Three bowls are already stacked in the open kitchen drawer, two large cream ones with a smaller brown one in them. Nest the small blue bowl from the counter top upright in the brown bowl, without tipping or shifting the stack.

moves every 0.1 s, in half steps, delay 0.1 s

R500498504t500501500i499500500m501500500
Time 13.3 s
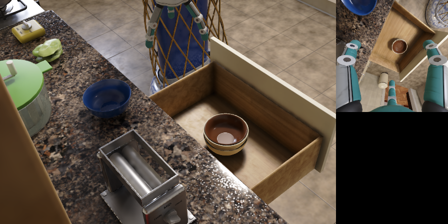C545 R493648476500600500581500559142t500418647i571541647m429541647e486585540

R498500504t500512500i490494500m510494500
R490508504e490512496
R480518504498502502500t500510499i491495499m509495499e478524502
R470528505496504506500t500507499i491495499m509495499e468538503
R462536507492506510500t500506500i490495500m510495500e460550511
R456546509490506514500t500505500i490494500m510494500e461556523
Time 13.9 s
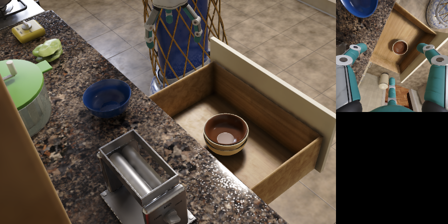C545 R490651476498600499581502558115t500434646i556533646m444533646e481590541

R450550509486506518500t500506500i489494500m511494500
R454548509484504522500t500507500i490494500m510494500
R454544509483506524500t500508500i490494500m510494500
R456540509483504524500t500508500i490494500m510494500
R460536507483504524500t500509500i490494500m510494500
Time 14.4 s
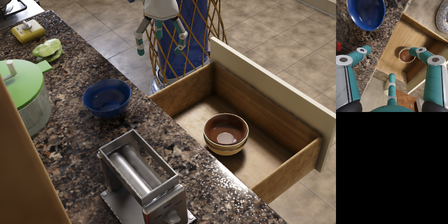C545 R481660476487599492582516555088t500443647i542525647m458525647e477598546

R462536507483504524500t500509500i490494500m510494500
R460538509485504524500t500511500i490494500m510494500
R460538507483504524500t500512500i490494500m510494500
R458540507483506524500t500512500i496497500m504497500
R454546509485506526500t500512500i496497500m504497500
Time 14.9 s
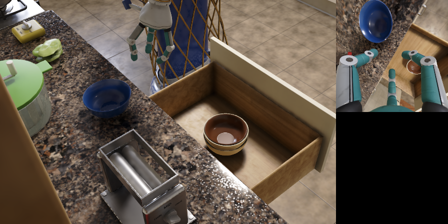C545 R473667477471594482580534550055t500458647i528516647m472516647e475605553

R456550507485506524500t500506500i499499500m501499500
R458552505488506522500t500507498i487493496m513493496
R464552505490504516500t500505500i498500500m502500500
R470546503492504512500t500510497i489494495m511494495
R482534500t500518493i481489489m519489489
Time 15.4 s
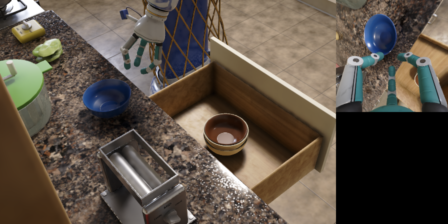C545 R463679478456586476575550543032t500472646i519511645m481511645e476615559

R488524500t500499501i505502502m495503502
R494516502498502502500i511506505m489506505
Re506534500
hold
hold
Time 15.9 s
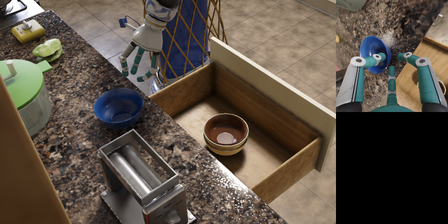C545 R461683477454585474574553541034t500474646i521512646m479512646e477617560

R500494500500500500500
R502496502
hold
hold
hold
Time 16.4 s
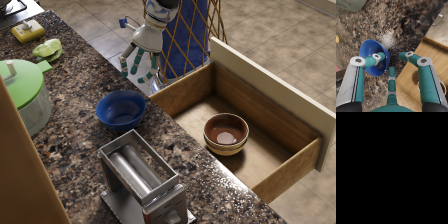C545 R461683477454585475574553541037t500473647i523513647m477513647e478620559

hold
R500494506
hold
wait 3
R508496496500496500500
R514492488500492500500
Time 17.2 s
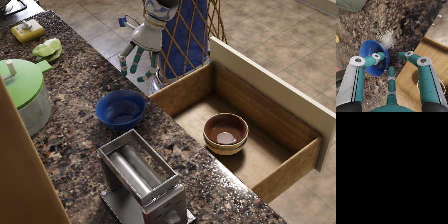C545 R461683477454585475574553541037t500473647i523513647m477513647e477620560

R524486481500484500500
R531478477500480500500
R535476471498474500500
R537478469498472500500
R527494473498474500500
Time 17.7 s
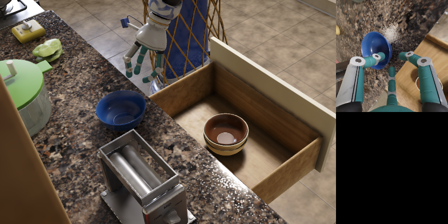C545 R466680472457585469569553549037t500473647i523513647m477513647e479619558

R516510478500476500500
R506520488500482500500
R500518494500486500500
hold
hold
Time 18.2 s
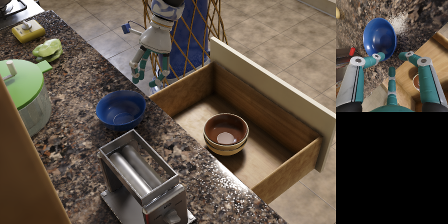C545 R469682468461585464562553558037t500473647i523513647m477513647e479620558

hold
hold
R498506500
R496516498
R492532494498500500500t500505499i494497498m506496498
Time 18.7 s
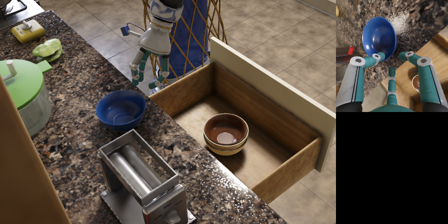C545 R468684468462585463561553559037t500473647i523513647m477513647e479620559

R486542490t500505500i496498500m504498500
R482546488
R484542488t500503499i496498499m504498499
R490530490t500504500i497498500m503498500
R492520496t500504500i497498500m503498500
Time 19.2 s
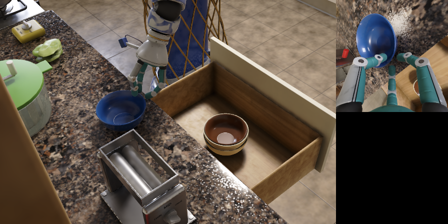C545 R465692465462585463561553559024t500479646i517510646m483510646e482624557

Rt500503501i498499501m502499501
Rt500504501i497498501m503498501
Rt500504500i496498500m504498500
Rt500505500i496498500m505498500
Rt500506500i495497500m505497500
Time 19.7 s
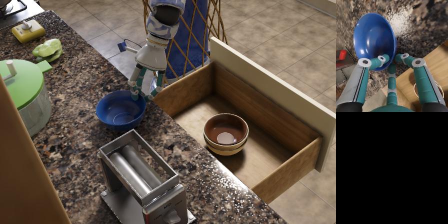C545 R465693465462585463561553559013t500486647i513507647m487507647e483624557

Rt500505500m504497500
Rt500500499i495497500m505497500
Rt500499499i495497499m501499499
Ri495497499m500500499
Rt500503499i497499498m504498498
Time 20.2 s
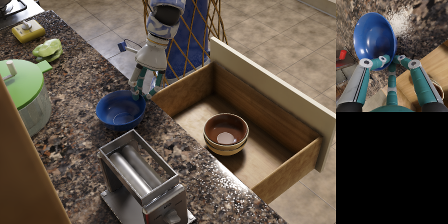C545 R465693465462585463561553559006t500486647i507504647m491506647e483624557

Rt500510495i490494493m512493493
Rt500517491i483490487m520488487
Rt500519489i480488484m522486483
R500496502t500518490m522487484
Rt500512494i487491491m515490490
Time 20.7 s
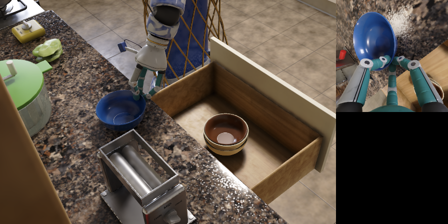C545 R465693465462585463561553559001t500488646i504504645m493505646e483624557

hold
R500490502
R500484502
R500472502
R502462504
R502458504t500513493
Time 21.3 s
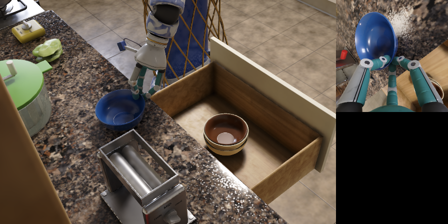C545 R465691465462585463561553559002t500488647i505504645m493505646e482623557

R500460504
R500472504t500516491i485490489m517489488
Rt500518490i483488487m519488486
R500490502t500519489i481487485m521487484
hold
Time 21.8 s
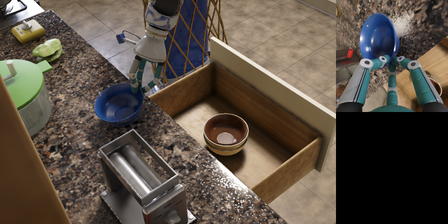C545 R465686465462585463561553559002t500487647i504504645m493505646e480621557

R500494502498500502500
hold
hold
R514496508498496502500t500520488i479486483m523486482
R530496515498490502500t500522487i477485481m525485480
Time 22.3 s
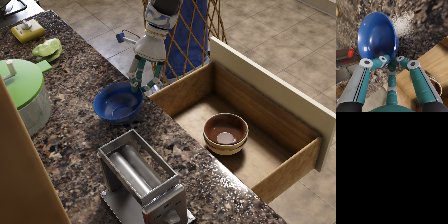C545 R465686465462585463561553558002t500487647i504504645m493504646e480621557

R554496523498482502500t500522486i477485480m525485479
R573496530498474504500
R597498540498466504500
R615500549496458504500t500521487
R631502555496452504500
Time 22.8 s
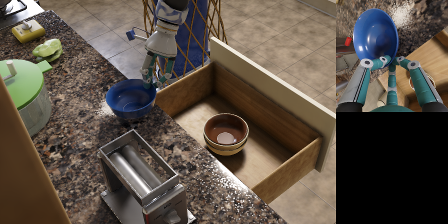C545 R475686468465584458553555565001t500489646i504504645m493504646e479623562

R633508561496450504500
R635514563496450502500
R631522565496450502500
R625536569496450502500
R619550569496450502500
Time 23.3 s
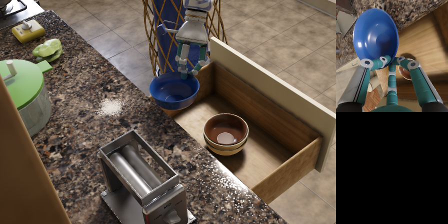C545 R503689480480582446526557578001t500489646i504504645m493504646e479629574

R607568568494448502500
R588590570496450502500
R567608563494450500500
R547622557496452500500
R525630549494454500500e475564547
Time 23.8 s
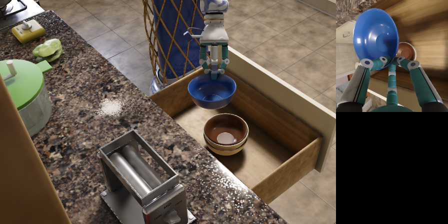C545 R522704492499580440499560580001t500489646i504504645m493504646e478638583

R509628538494456498500e475562539
R495616530494462500500e477554530
R490598522496468500500e482542520
R488576516496476500500
R490554510498484498500
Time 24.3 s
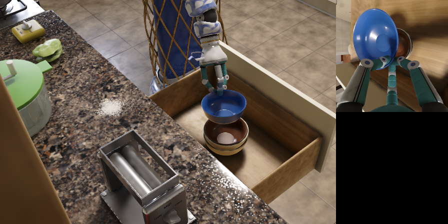C545 R524726498513579440479561576001t500489646i504504645m493504646e475646588

R494532506498490500500
R498512504
R500502504498498500500
hold
hold
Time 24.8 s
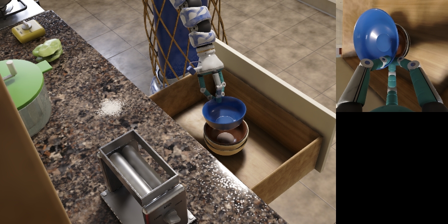C545 R523733499518579441473562574001t500489646i504504645m493504646e474649589

hold
hold
hold
R502506498502500502500
R506518496506500504500
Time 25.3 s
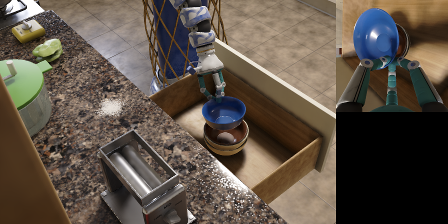C545 R523733499518579441474562574000t500489646i504504645m493504646e474649588

R510538494512500508500
R512552496516500512500
R512558498514500510500
R506558500510502508500
R508542502
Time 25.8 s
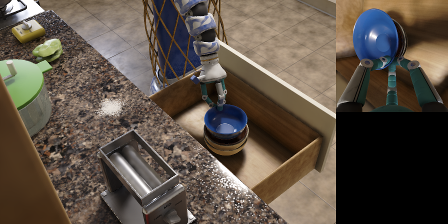C545 R525743498514585449470553579001t500489646i504505645m493504646e484651584

R504528504
hold
hold
hold
hold
